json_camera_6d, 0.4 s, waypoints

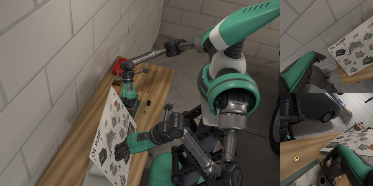R -50 67 1485, -11 74 67, 23 67 -70, 4, tips 16 32 124, 16 58 124, 7 44 66, -10 40 59, -22 39 54. L -16 215 943, -11 74 67, 99 14 0, 96, tips 15 12 123, 21 -106 124, 4 -106 125, -13 -107 122, -28 -104 102. Base. Camera 1132, 11 -74 -67
{"right": {"position": [-0.050, 0.067, 1.485], "rotation": [0.966, -0.081, 0.244, 0.234, 0.671, -0.704], "gripper": 0.004, "thumb": [0.016, 0.032, 0.124], "index": [0.016, 0.058, 0.124], "middle": [0.007, 0.044, 0.066], "ring": [-0.010, 0.040, 0.059], "little": [-0.022, 0.039, 0.054]}, "left": {"position": [-0.016, 0.215, 0.943], "rotation": [0.091, -0.661, 0.745, 0.990, 0.141, 0.004], "gripper": 0.096, "thumb": [0.015, 0.012, 0.123], "index": [0.021, -0.106, 0.124], "middle": [0.004, -0.106, 0.125], "ring": [-0.013, -0.107, 0.122], "little": [-0.028, -0.104, 0.102]}, "base": [0.000, 0.000, 0.000]}

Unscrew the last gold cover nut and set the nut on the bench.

{"right": {"position": [-0.051, 0.067, 1.487], "rotation": [0.920, 0.327, -0.215, -0.377, 0.594, -0.711], "gripper": 0.004, "thumb": [0.015, 0.033, 0.123], "index": [0.016, 0.058, 0.124], "middle": [0.007, 0.044, 0.065], "ring": [-0.010, 0.040, 0.059], "little": [-0.022, 0.039, 0.053]}, "left": {"position": [-0.017, 0.216, 0.943], "rotation": [0.091, -0.661, 0.745, 0.990, 0.141, 0.004], "gripper": 0.096, "thumb": [0.015, 0.012, 0.123], "index": [0.021, -0.106, 0.124], "middle": [0.004, -0.106, 0.125], "ring": [-0.013, -0.107, 0.122], "little": [-0.028, -0.104, 0.102]}, "base": [0.000, 0.000, 0.000]}
